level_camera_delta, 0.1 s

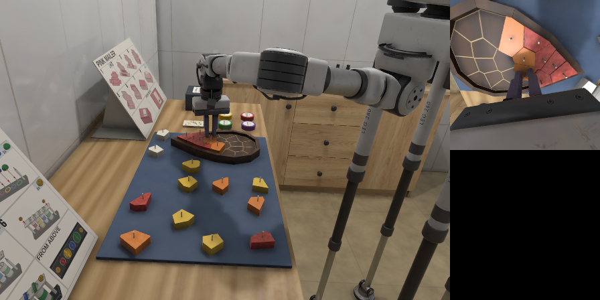R -25 472 997, 1 100 1, -96 1 -27, 13. Base. Camera 531, 2 47 88, 100 -5 0

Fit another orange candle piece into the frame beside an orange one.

R500496500
